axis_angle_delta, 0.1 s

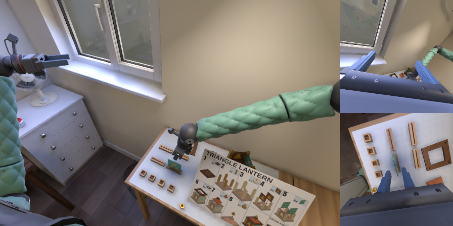R 587 135 158, 4 24 -97, 99 -17 0, 30. L 586 608 607, 70 -71 -7, -69 -70 19, 110. Base. Camera 142 33 868, 70 23 -67, 31 -95 0

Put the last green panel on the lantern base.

right position: -0.4 0.3 -3.5; rotation: -0.08 0.16 0.98 0.5
left position: 0.0 -0.1 0.0; rotation: 0.55 -0.83 -0.01 0.1
base: 0.0 0.0 0.0
